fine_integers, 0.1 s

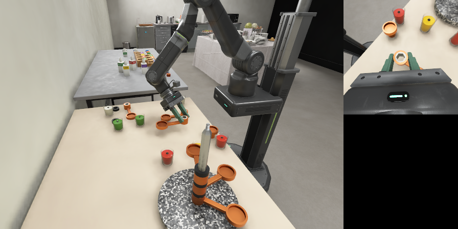R 443 174 70, -48 52 -71, 73 68 0, 38. Camera 627 842 502, -16 -84 -51, -98 18 0
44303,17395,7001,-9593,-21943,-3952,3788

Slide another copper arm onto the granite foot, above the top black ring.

44681,20116,11154,-10479,-21609,-4311,2538
